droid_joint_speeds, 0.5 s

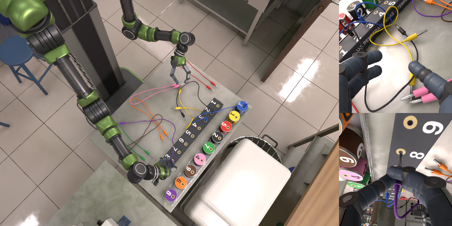R joints 14 41 51 54 -64 150, 751 -221 112, 0 58 -81, -96 -24 -17, 0, tips 0 -8 144, 12 -2 143, -12 14 148. L joints 19 -7 114 52 -113 7, 494 177 108, 68 -51 -53, -73 -56 -39, 36, tips 0 27 145, 12 -26 146, -12 -26 147. Torso joints 623. Base. Camera 855 -362 1369, -21 26 -94, 76 65 1

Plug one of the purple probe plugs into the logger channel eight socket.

[0.00, 0.01, -0.02, 0.02, 0.01, -0.02, 1.00, 0.000, 0.000, 0.000, 0.000, 0.000, 0.000, 0.000, 0.000, 0.000, 0.00, 0.00, 0.00, 0.00, 0.00, 0.00, 0.72, 0.000, 0.000, 0.000, 0.000, 0.000, 0.000, 0.000, 0.000, 0.000, 0.000, 0.000, 0.000, 0.000]
